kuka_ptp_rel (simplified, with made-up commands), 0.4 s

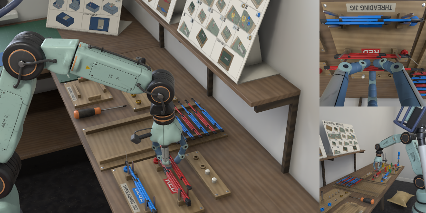R joints 21 4 97 6 63 -83, 458 -146 90, 6 -1 -100, 49 87 2, 16, tips 0 -15 146, 10 4 145, -19 10 147. Torso joints 25. Base. Camera 73 -1149 952, 29 80 -53, 93 -36 -4

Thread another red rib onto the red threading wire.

PTP_REL {A1 -0.25, A2 -0.54, A3 1.19, A4 -1.06, A5 -1.27, A6 0.61}
GRIP(0.9)
